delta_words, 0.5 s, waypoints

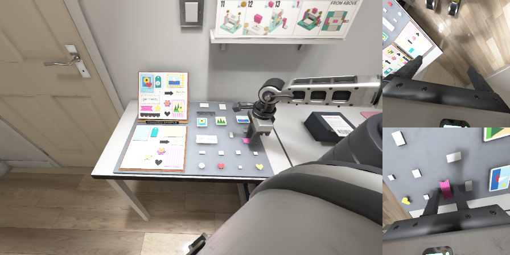R 235 444 374, 0 100 0, 3 0 100, 35. L -290 58 142, 0 100 0, -82 0 -57, 110. Base. Head -35 46. Camera 1287, 0 72 69, 100 0 0

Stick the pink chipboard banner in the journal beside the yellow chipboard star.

R right 1 down 9 away 1 tipaway 0 L left 1 down 1 B500500500 E502499
